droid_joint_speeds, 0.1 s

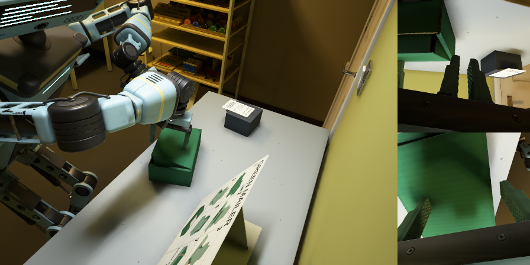R joints 136 15 -105 81 -67 84 -26, 535 -51 101, -13 1 -99, -99 5 13, 96. L joints 145 41 -109 137 -124 74 83, 484 126 136, 66 -11 -75, 31 94 13, 13. Torso joints 338. Base. Camera 659 -756 705, -3 79 -62, 99 10 7

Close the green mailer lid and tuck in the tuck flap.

[-0.02, -0.02, 0.01, -0.04, 0.04, 0.03, -0.01, 0.12, 0.00, 0.00, 0.00, 0.00, 0.00, 0.00, 0.00, 0.88, 0.000, 0.000, 0.000, 0.00]
